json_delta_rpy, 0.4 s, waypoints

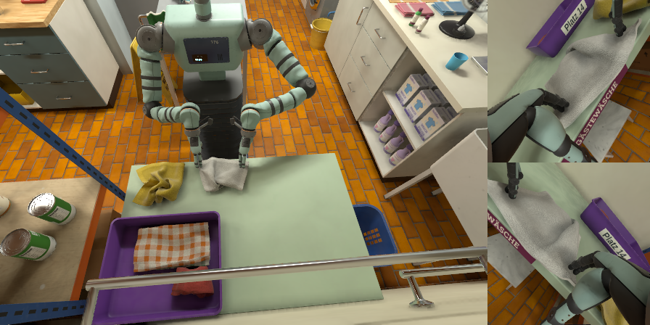R 479 -69 858, -4 0 -100, 100 0 -4, 81, tips 13 -9 103, 18 88 104, 4 89 105. L 496 129 858, -5 1 -100, -97 23 5, 81, tips 12 9 104, 18 -88 104, 4 -88 105. Base. Camera 1023 79 1716, -50 5 -86, 8 100 1

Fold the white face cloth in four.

{"right": {"position": {"x": -11.2, "y": 3.5, "z": 0.0}, "rotation": {"roll": 0.0, "pitch": 0.2, "yaw": 0.1}, "thumb": {"thumb_x": -0.1, "thumb_y": -0.1, "thumb_z": 0.8}, "index": {"index_x": 0.0, "index_y": -0.1, "index_z": -1.0}, "middle": {"middle_x": 0.4, "middle_y": -0.3, "middle_z": 0.1}}, "left": {"position": {"x": -21.4, "y": 3.7, "z": -1.4}, "rotation": {"roll": 0.2, "pitch": 0.2, "yaw": 5.6}, "thumb": {"thumb_x": -0.1, "thumb_y": 0.2, "thumb_z": 0.6}, "index": {"index_x": -0.5, "index_y": -1.0, "index_z": -0.2}, "middle": {"middle_x": -0.4, "middle_y": 1.9, "middle_z": 1.1}}, "base": {"forward": -0.3, "left": 0.0, "turn_left": 0.0}}
